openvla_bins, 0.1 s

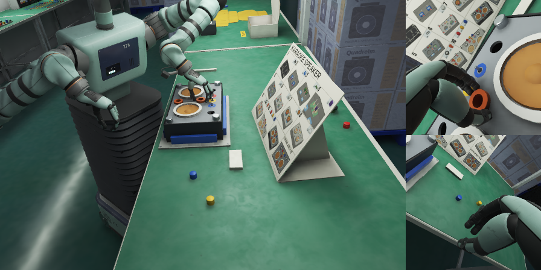R -267 -27 878, 10 84 54, 95 8 -29, 17, tips 13 24 105, 18 54 106, 3 54 106. L -8 -137 1164, 11 82 56, -94 -9 32, 35, tips 12 -15 104, 18 -62 105, 4 -63 105. Base. Camera 612, -9 -83 -54

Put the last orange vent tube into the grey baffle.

128 128 128 128 128 128 56 128 128 128 128 128 128 128 128 128 128 128 128 128 128 128 146 128 128 128 128 128 128 128 127 128 128 128 128
